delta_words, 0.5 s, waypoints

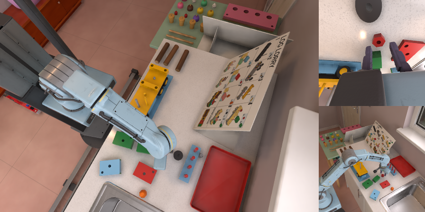R -32 725 102, -1 100 0, -12 0 -99, 37. Base. Camera 769, -6 92 38, 100 6 0

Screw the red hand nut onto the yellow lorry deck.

R down 28 near 2 tipright 1 B500500500
